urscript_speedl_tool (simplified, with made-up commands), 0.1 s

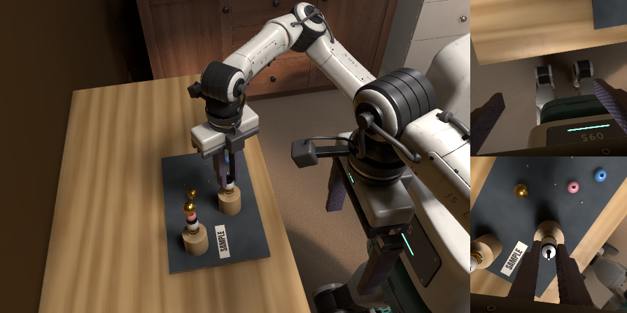R -41 690 581, -1 100 0, 83 1 55, 22. L 147 528 316, 0 100 0, -16 0 99, 128. Base. Camera 807, -3 73 68, 100 4 0

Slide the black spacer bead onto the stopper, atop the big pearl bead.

right: speedl(in_tool([0.000, 0.000, -0.030, 0.00, 0.00, 0.00]), a=5)
right: rq_move(178)
left: speedl(in_tool([0.000, 0.000, 0.000, 0.00, 0.00, 0.00]), a=5)
left: rq_move(0)
set_base([0.000, 0.000, 0.00])
